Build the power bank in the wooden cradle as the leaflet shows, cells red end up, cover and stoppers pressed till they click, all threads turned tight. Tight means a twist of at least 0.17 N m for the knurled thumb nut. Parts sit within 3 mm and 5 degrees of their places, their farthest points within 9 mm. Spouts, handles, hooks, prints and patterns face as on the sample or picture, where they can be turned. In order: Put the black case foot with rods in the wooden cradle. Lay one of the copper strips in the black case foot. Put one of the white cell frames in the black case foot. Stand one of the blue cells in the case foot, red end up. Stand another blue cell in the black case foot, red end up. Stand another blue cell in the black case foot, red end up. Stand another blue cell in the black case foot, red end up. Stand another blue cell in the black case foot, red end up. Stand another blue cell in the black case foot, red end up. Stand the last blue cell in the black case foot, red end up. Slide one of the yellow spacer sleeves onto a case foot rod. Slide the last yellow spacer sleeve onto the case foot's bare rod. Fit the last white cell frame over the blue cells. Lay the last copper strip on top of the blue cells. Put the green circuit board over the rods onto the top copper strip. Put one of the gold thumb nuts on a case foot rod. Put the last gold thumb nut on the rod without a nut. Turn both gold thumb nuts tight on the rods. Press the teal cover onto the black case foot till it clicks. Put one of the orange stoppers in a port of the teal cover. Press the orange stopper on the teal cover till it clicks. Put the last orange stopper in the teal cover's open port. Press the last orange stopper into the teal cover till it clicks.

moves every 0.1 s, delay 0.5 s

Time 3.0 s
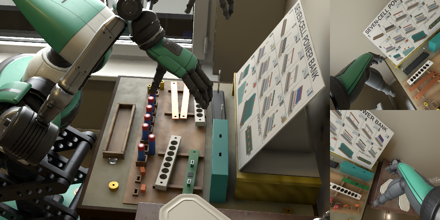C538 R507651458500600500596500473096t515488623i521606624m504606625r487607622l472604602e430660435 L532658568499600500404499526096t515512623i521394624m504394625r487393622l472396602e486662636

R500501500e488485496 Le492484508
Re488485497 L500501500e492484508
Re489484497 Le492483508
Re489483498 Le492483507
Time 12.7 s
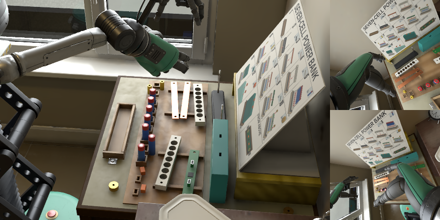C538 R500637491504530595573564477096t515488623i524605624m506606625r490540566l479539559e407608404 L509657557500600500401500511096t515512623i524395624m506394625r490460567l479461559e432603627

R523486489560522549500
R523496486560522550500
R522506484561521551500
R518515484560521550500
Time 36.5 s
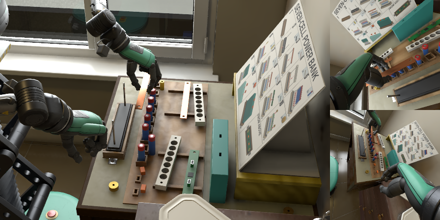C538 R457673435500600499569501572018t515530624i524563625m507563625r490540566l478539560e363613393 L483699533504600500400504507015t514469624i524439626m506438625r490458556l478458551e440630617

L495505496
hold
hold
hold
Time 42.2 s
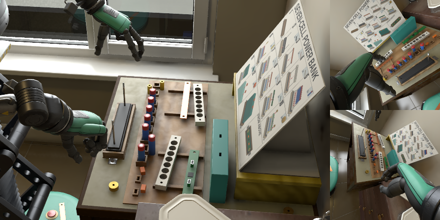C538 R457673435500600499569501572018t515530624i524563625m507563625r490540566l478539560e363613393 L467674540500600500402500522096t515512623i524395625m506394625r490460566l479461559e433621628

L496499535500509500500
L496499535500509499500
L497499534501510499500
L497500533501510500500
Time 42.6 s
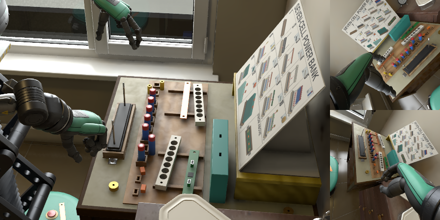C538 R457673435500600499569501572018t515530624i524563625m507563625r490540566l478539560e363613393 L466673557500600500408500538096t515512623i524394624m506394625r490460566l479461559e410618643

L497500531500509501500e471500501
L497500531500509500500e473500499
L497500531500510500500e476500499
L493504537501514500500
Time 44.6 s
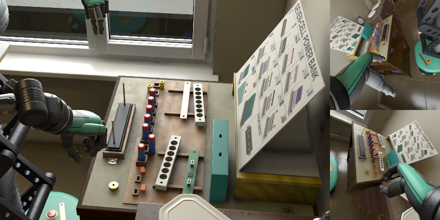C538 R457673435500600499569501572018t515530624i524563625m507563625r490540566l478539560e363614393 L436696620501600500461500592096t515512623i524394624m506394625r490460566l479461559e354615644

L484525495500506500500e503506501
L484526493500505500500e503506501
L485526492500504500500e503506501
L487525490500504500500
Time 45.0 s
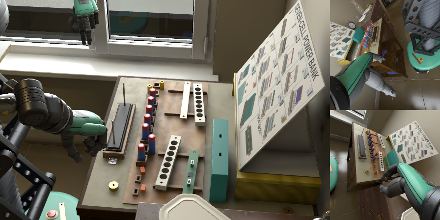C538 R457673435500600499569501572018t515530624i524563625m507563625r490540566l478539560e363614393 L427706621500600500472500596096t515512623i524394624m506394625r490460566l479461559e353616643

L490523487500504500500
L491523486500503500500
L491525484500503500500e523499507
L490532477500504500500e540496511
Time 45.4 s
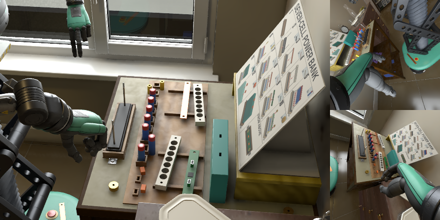C538 R457673435500600499569501572018t515530624i524563625m507563625r490540566l478539560e363613393 L421716619500600500479500598096t515512623i524394624m506394625r490460566l479461559e354618644

L488539470500505500500e557500510
L488540469500505500500e567504506
L489537472500504500500e569509499
L492527479500503499500e551511495
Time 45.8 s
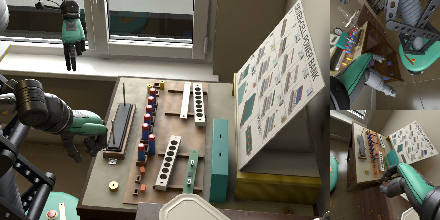C538 R457673435500600499569501572018t515530624i524563625m507563625r490540566l478539560e363614393 L417727613500600500484500599096t515512623i524394624m506394625r490460566l479461559e358620645

L495517488500502499500e529509494
L496510491500502500500e513508496
L497506493500501500500e504507497
hold
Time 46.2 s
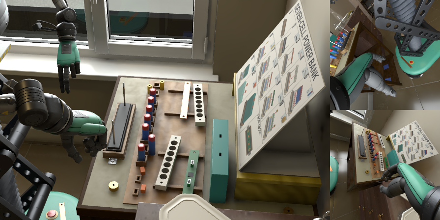C538 R457673435500600499569501572018t515530624i524563625m507563625r490540566l478539560e363614393 L412743601499600500491500600096t515512623i524394624m506394625r490460566l479461559e380620649

hold
hold
L500500500
hold
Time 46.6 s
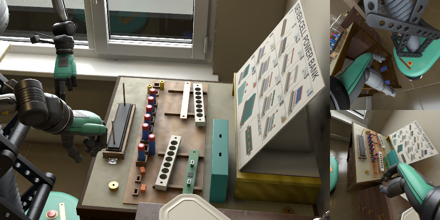C538 R457673435500600499569501572018t515530624i524563625m507563625r490540566l478539560e363614393 L410750596500600500494500600096t515512623i524394624m506394625r490460566l479461559e396624647

hold
hold
Le497501500
hold
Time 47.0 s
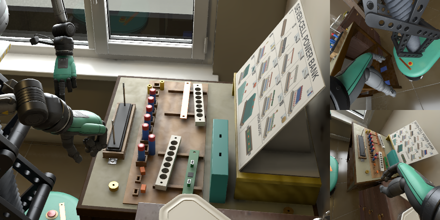C538 R457673435500600499569501572018t515530624i524563625m507563625r490540566l478539560e363613393 L410750596500600500494500600096t515512623i524394624m506394625r490460566l479461559e396625647

L499500500e497501500
Le497501500
hold
Le498500500
Le497500500
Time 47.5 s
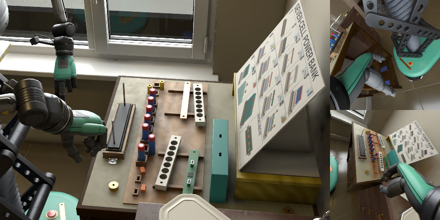C538 R457673435500600499569501572018t515530624i524563625m507563625r490540566l478539560e363613393 L410750596500600500494500600096t515512623i524394624m506394625r490460566l479461559e395625647

Le496501500
hold
Le494501501
hold
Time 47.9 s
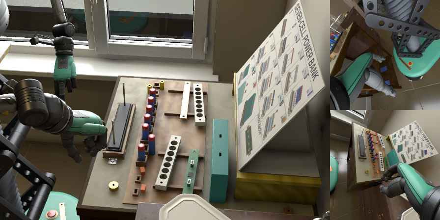C538 R457673435500600499569501572018t515530624i524563625m507563625r490540566l478539560e363614393 L410750596500600500494500600096t515512623i524394624m506394625r490460566l479461559e394626647

hold
hold
Le495501501
hold
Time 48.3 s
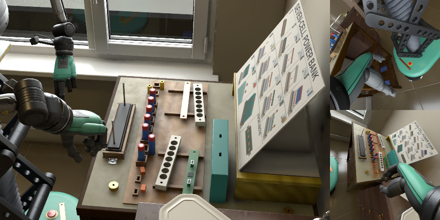C538 R457673435500600499569501572018t515530624i524563625m507563625r490540566l478539560e363613393 L410750596500600500494500600096t515512623i524394624m506394625r490460566l479461559e393626647

hold
Le494502501
hold
Le493502501
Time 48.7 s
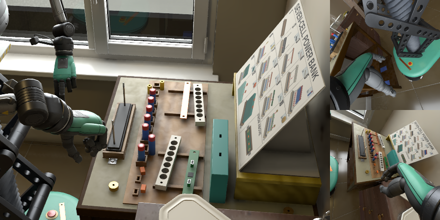C538 R457673435500600499569501572018t515530624i524563625m507563625r490540566l478539560e363613393 L410750596500600500494500600096t515512623i524394624m506394625r490460566l479461559e392626647

hold
Le491502501
Le488505500
L499500501500499500500t500493501i500502501m500503500e486505500
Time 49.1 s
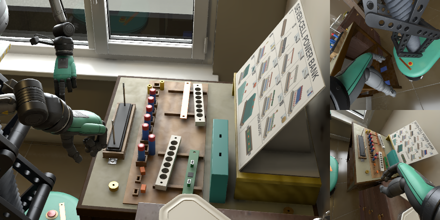C538 R457673435500600499569501572018t515530624i524563625m507563625r490540566l478539560e363613393 L411750596500600500495500600096t515512623i524394624m506394625r490460566l479461559e390627648

L501500502500495500500t500488501i500508501m500508500
L501500502500490500500t500484501i500512501m500512500
L502499502500486500500t500487500i500512500m500512500
L502499503500483500500t500487500i500511500m500512500
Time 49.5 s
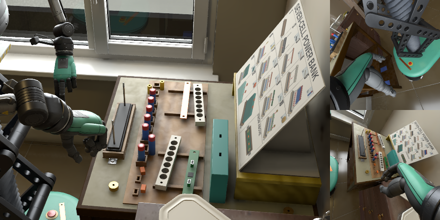C538 R457673435500600499569501572018t515530624i524563625m507563625r490540566l478539560e363613393 L411750595500600500495500600096t515512623i524394624m506394625r490460566l479461559e387628648

L502500504500481500500t500486500i500511500m500512500e473503499
L502500502500481500500t500485500i500512500m500512500e456512494
L501500501500483499500t500487500i500511500m500512500e443519487
L501500502500485499500t500490500i500512500m500512500e446519483
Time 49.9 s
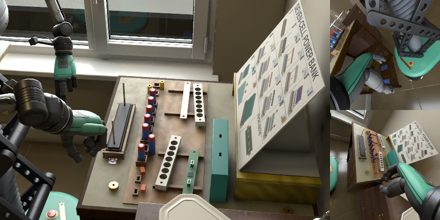C538 R457673435500600499569501572018t515530624i524563625m507563625r490540566l478539560e363613393 L410750596500600500488500599084t515501624i524402626m506401625r490460566l479461559e383629648

L500501503500485500500t500492500i500512500m500512500e456516482
L501500502500484500500t500492500i500513500m500512500e463512482
L502500501500482500500t500492500i500511500m500512500e466512480
L502500501500481500500t501497499i499503499m500502499e470511480
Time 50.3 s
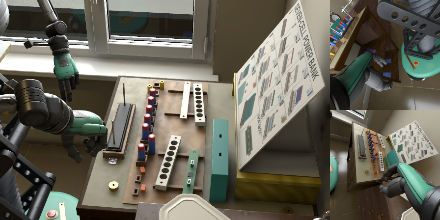C538 R457673435500600499569501572018t515530624i524563625m507563625r490540566l478539560e363614393 L411750597499600500462500593053t515485624i524417626m506416625r490460566l479461559e372630647

L501500501500481500500t501500500i500503500m500501500e473508481
L500500501500481500500t500501500m500501500e475508480
L500500500500481500500t500496499i500504499m500504499r500500499
L501501500500481500500t500499500i500502500m500502500r500500501
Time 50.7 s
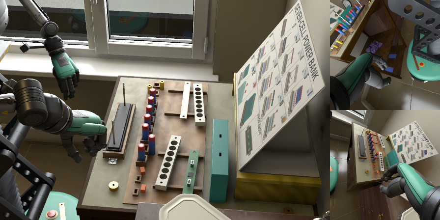C538 R457673435500600499569501572018t515530624i524563625m507563625r490540566l478539560e363613393 L412750598500600500442500582027t515473624i524431626m506431625r490460566l479461559e352637639

L501500500500481501500t500499500i500502500
L501500499500481503500t500496499i499503500m500501500r500500499l500500499
L501500499499482505500t500501500i499500500m501500500r499500500l500500501
L500501499499483507500t500496499i500501499m500502499r500500499l500500499
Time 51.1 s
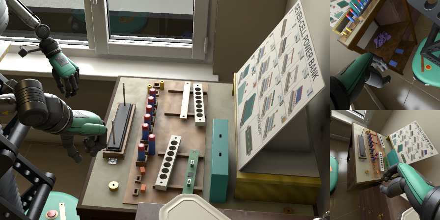C538 R457673435500600499569501572018t515530624i524563625m507563625r490540566l478539560e363613393 L412751598500600499422500562019t515470624i524437626m506435625r490460566l479461559e340641631

L501501499498483509500t500501501i501498500m500501500r500500501l500500501
L502501499498483509500t500499500i500501500r500499500
L502501499498484509500t500495499i499502500m500502500r500500498l500499498e501513479
L501501499498484510500t500501501i500499501m500500501r499500500l500500501e503508493
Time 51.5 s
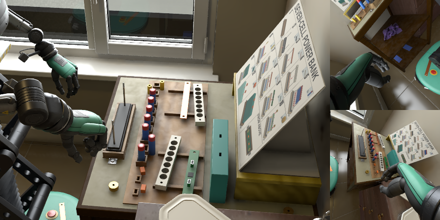C538 R457673435500600499569501572018t515530624i524563625m507563625r490540566l478539560e363613393 L413751598498600499408499538014t515468624i524440625m506437625r490460566l479461559e329648615

L500501498497484510500r500500501l500500501e505506501
L501501498497484509500l500500501e506506503
L501501498497484509500i500499500e506505505
L500501497497483510500e507505508
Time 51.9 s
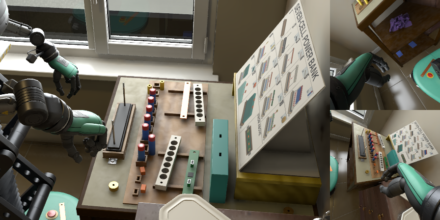C538 R457673435500600499569501572018t515530624i524563625m507563625r490540566l478539560e363613393 L412751597487599494402488514012t515467624i524440625m506439625r490460566l479461559e325656598

L500501497498483510500e508506508
L500501497498484509500e508507505
L500501497497484509500e508506505
L500502497497483510500
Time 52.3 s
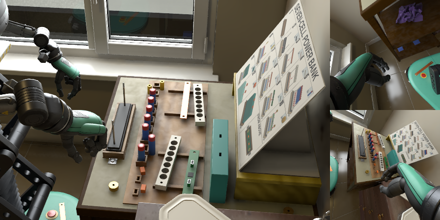C538 R457673435500600499569501572018t515530624i524563625m507563625r490540566l478539560e363613393 L412752596476596486404475492013t515467625i524439626m506439626r490460566l478461560e327659596

L500502497497483510500e509508501
L499502496498484509500e509507505
L499501497498486509500e508507502
L499501498498488507500
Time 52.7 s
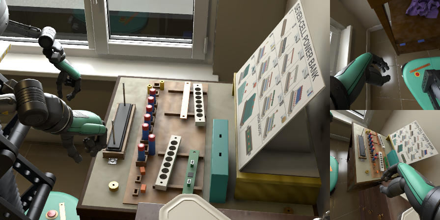C538 R457673435500600499569501572018t515530624i524563625m507563625r490540566l478539560e363614393 L412752595467591474414460468014t515468625i523439626m506439626r490460566l478460559e330662600

L500500499499492505500
L500501499499496503500
hold
L500500500500500500500
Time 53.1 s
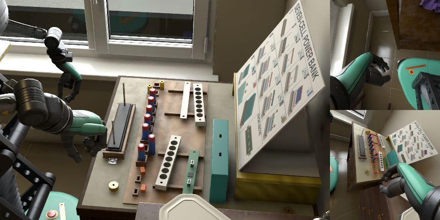C538 R457673435500600499569501572018t515530624i524563625m507563625r490540566l478539560e363614393 L411753593463585463430448451014t515468625i523439626m506439626r490460566l478460559e334666600

hold
hold
hold
R500499500
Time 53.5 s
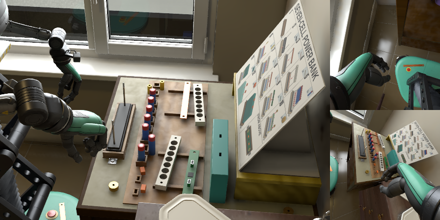C538 R457673435500600499569501572018t515530624i524563625m507563625r490540566l478539560e363613393 L411753592462582457439443445014t515468625i523439626m506439626r490460566l478460559e335668599

L500502500
Re499503500 L500504500e499504499
L500506500e499507498
L499507501e499508498
R500498500e499506500 L500507500e500508498
Re499508500 L500509500e500509498
Re499509500 L500511500e500511498
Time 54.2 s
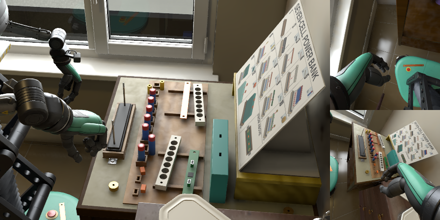C538 R457673435500600499569501572018t515530624i524563625m507563625r490540566l478539560e363613393 L411753592462582457439443445014t515468625i523439626m506439626r490460566l478460559e335668598

Re499510500 L500513500e500512498
Re499512500 L500514500e501513498
Re499513500 L500515500e501514498
R500499500e499514500 L500516500e501515498
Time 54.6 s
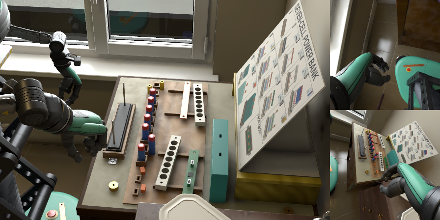C538 R457673435500600498569501572018t515530624i524563625m507563625r490540566l478539560e363616393 L411757592462582457439443445014t515468625i523439626m506439626r490460566l478460559e335671598

Re500515500 L500517500e501516498
R500498500e500516500 L500518500e501517497
Re500517500 L500520500e501517497
Re501517500 L500520500e502518498
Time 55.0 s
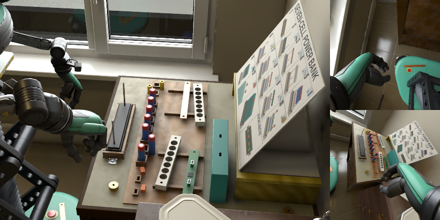C538 R457673435500600499569501572018t515530624i524563625m507563625r490540566l478539560e363620393 L411763592462582457439443445014t515468625i523439626m506439626r490460566l478460559e335676597

Re502519500 L500521500e502518498
Re502520500 L500522500e502519498
R500498500e502520500 L500522500e502519498
Re504522500 L500522500e502519497
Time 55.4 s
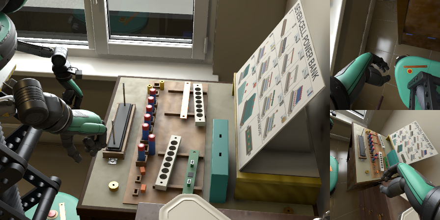C538 R457673435500600498569501572018t515530624i524563625m507563625r490540566l478539560e362626393 L411771592462582457439442445014t515468625i523439626m506439626r490460566l478460559e336683596

Re504522500 L500523500e503519497
Re505522500 L500523500e503519498
Re506524500 L499524500500500501500e503519498
Re508525499 L499524500e503519497
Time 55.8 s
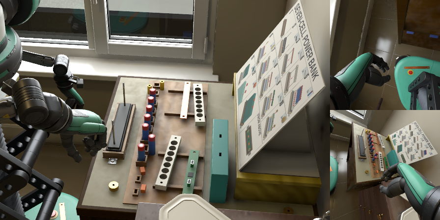C538 R457673435500600499569501572018t515530624i524563625m507563625r490540566l478539560e363636393 L411781592461582457439442445014t515468625i523439626m506439626r490460566l478460559e337692595

R500499500e508524499 L500524500e503518497
Re509524499 L500522500e503517498
Re511525498 L500521500e502517498
Re513527498 L500522500e502517497
